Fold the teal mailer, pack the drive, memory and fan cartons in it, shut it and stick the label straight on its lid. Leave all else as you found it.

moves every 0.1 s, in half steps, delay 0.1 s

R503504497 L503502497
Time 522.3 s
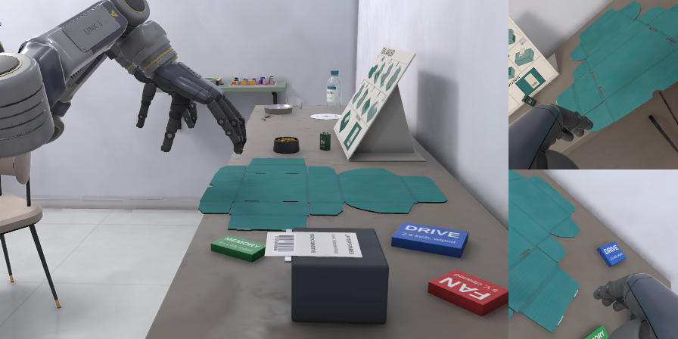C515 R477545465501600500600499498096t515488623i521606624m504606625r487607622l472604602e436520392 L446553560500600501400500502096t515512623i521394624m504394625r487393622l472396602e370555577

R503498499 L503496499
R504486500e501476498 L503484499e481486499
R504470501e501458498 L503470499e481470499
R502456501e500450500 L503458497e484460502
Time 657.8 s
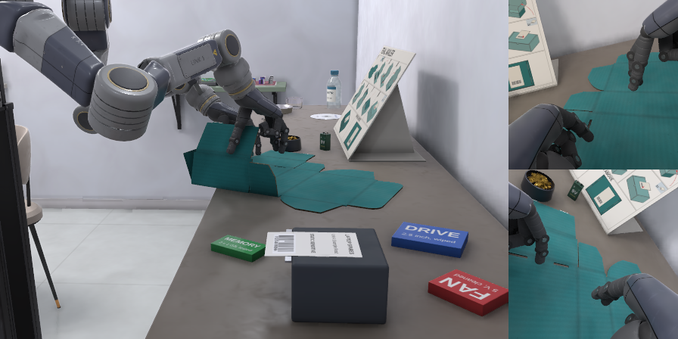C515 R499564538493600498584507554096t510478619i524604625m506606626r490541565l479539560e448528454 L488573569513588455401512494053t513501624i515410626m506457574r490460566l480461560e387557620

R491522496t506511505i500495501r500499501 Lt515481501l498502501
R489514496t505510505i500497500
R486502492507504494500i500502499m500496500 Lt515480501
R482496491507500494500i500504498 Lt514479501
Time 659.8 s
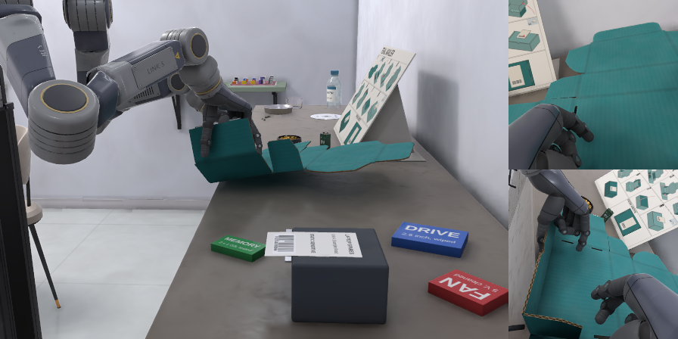C515 R482559523501600502563498578088t514487622i524604625m506576625r490540566l479539559e431531436 L489573568514588455401511492040t518489625i515410626m506457574r491460567l478462560e387558619

R479500483501490496500m500495500 Lt505498500
R479500483501488498500m500495500 Lt504500500
R481498484501488498500m500495500 Lt501502500
R483498484501488498500m500495500 Lt499503500
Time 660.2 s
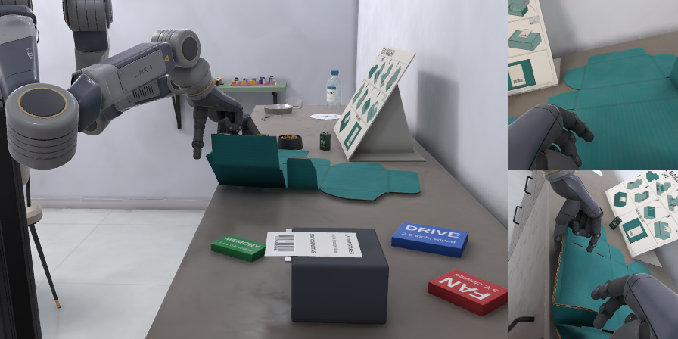C515 R477558520502600504556495583084t515488623i524604625m506570625r490540566l479539560e425532432 L489573568514588455401511491040t522489625i515410626m506457574r492460566l475463561e387558618

R484500487499490497500m500495500 Lt498504499
R488502491m500495500 Lt497504499
R493502497500498500500m500494500 L497500501t495505499l500500499e506498507
Rm500494500 L496498500t495504500l502499499e507494514
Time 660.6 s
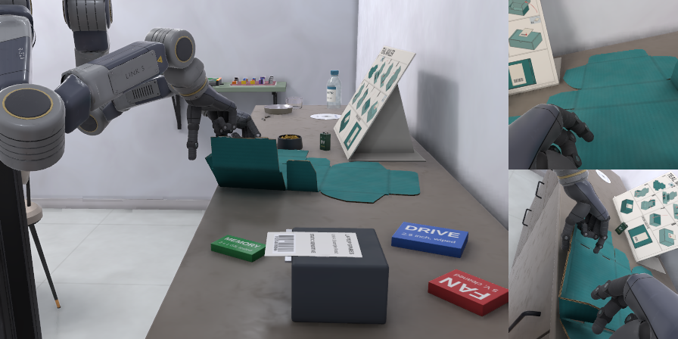C515 R475558517504600504551495586080t515488623i524604625m506563626r490540566l479539560e422532430 L489573568514588455401511491045t519494624i515410626m506457574r492460566l474463561e387558618

Rm500494500 L496498500e509494516
R500502500m500494500 L497498501r499500500l502499500e509492516
Rm500494500 L497498501e509492516
Rm500494499 L496498500l501499500e509492516
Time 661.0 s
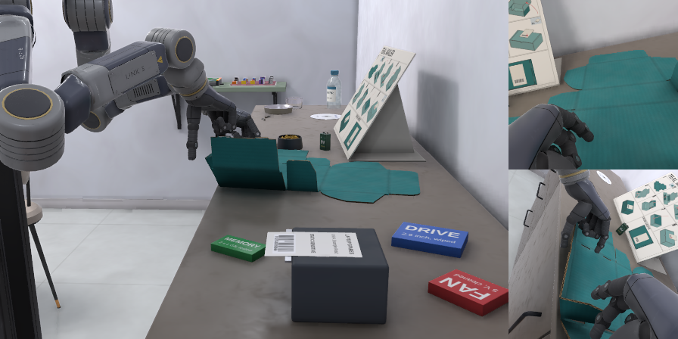C515 R475558517504600504551495586077t515488623i524604625m506555626r490540566l479539560e422532429 L489572568514588454401511491049t515497624i515410626m506457574r492460566l476462560e388556622

Rt500511503i500497501m500498499 L496498500e510492517
Rt500509502i500496501m500498500 L497498501l501500500e510492517
Rt500508501i500495500 L498498499r499500500l501500500e511492515
L497498501l502500500e510490517
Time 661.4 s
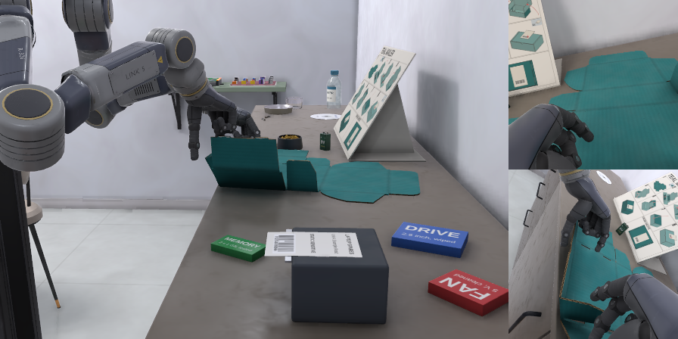C515 R475558517504600504551495586064t515496625i524600626m506551625r490540566l479539560e422532429 L488571568514588454401511491049t515497624i515410626m506457574r491460566l477461560e389555626

Rt500503500i500497500 L497498501e510490517
Rt500503500i500496500 Le510492513
Rt500503500i500496500
Rt500503500i500497500
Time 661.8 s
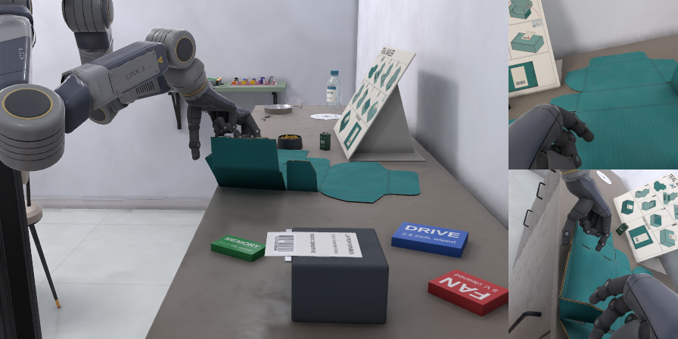C515 R475558517504600504551495586057t515501625i524594626m506550625r490540566l479539560e422532429 L488571568514588454401511491049t515497624i515410626m506457574r490460566l479461560e391552630

Rt500503500i500496500
Rt500503500
Rt500503500i500496500
Rt500504500i500496500
Rt500504500i500496500 L496502499
Rt500504500i500496500
Rt500505500i500496500
Rt500505500i500496500
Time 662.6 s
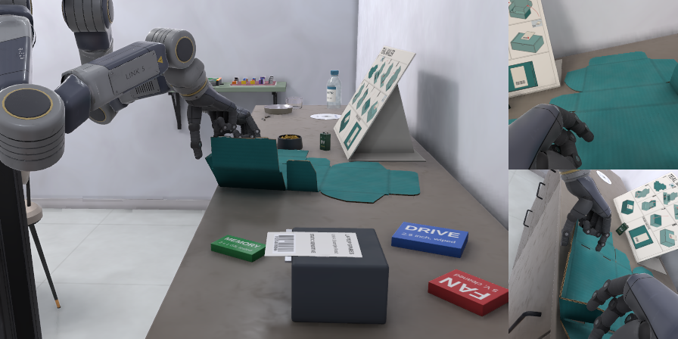C515 R475558517504600504551495586044t515509625i524585626m506550625r490540566l479539560e422532429 L488571568514588454401511491049t515497624i515410626m506457574r490460566l479461560e391552630

Rt500506500i500496500
Rt500507500i500495500
Rt500508500i500495500
Rt500508500i500495500
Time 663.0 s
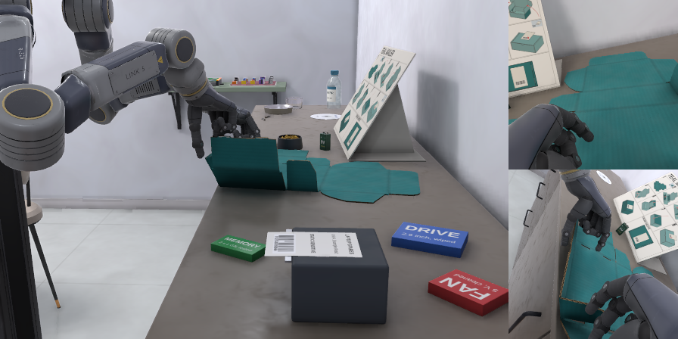C515 R475558517504600504551495586033t515516625i524579626m506550625r490540566l479539560e422532429 L488571568514588454401511491049t515497624i515410626m506457574r490460566l479461560e391552630

Rt500507500i500494500
Rt500507500i500494500
Rt500507500i500494500
Rt500507500i500494500
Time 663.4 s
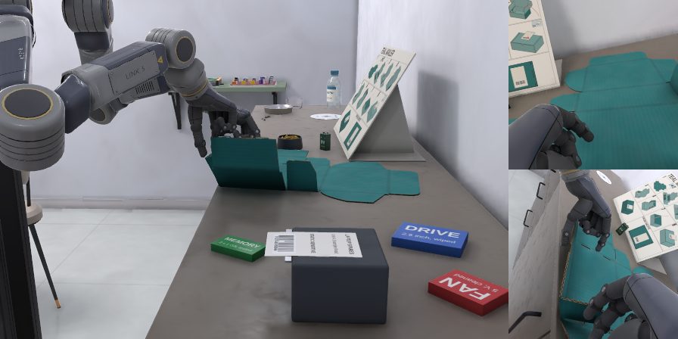C515 R475558517504600504551495586021t515526625i524572626m506550625r490540566l479539560e422532429 L488571568514588454401511491049t515497624i515410626m506457574r490460566l479461560e391552630

Rt500507500i500494500
Rt500507500i500494500
Rt500506500i500494500
Rt500506500i500494500
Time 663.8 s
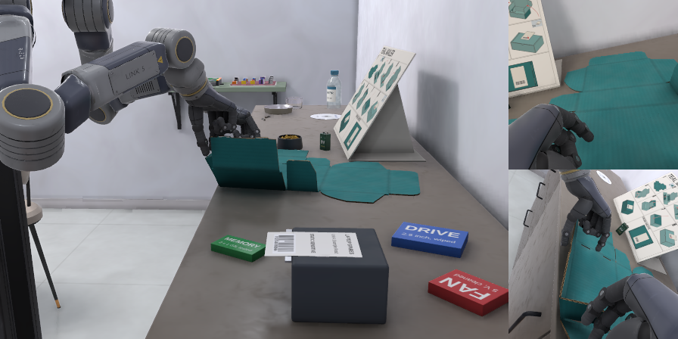C515 R475558517504600504551495586008t516534625i524564626m506550625r490540566l479539560e422532429 L488571568514588454401511491049t515497624i515410626m506457574r490460566l479461560e391552630

Rt499498500i500497500m500510500
R498500499t499488499i500507499m500518500
Rt500480499i500515499m500520500
R498498499t500483500i500515500m500517500
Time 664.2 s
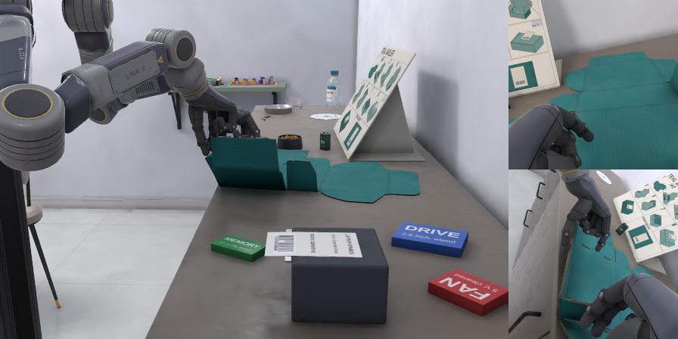C515 R475558517504600504551495586019t515530625i524565625m506564625r490540566l479539560e422532429 L488571568514588454401511491049t515497624i515410626m506457574r490460566l479461560e391552630

R499498497
R499498497m500505500
R501500498
R503500497502496501500
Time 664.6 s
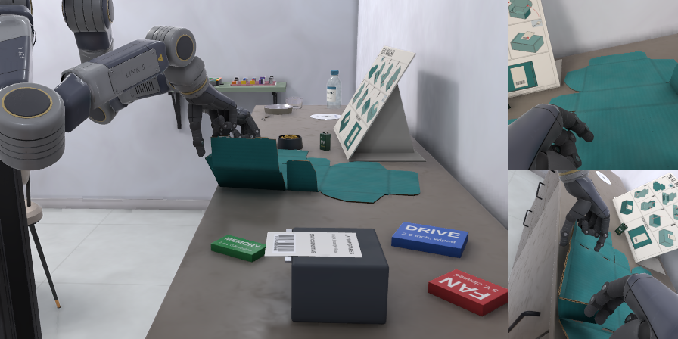C515 R475557517504600504551495586046t515516625i524577626m506577625r490540566l479539560e422532429 L488571568514588454401511491049t515497624i515410626m506457574r490460566l479461560e391552630

R509500493503490499500e503488493
R517498490505486498500e501488492
R520498487508484497500e500494496
R521498485508482497500
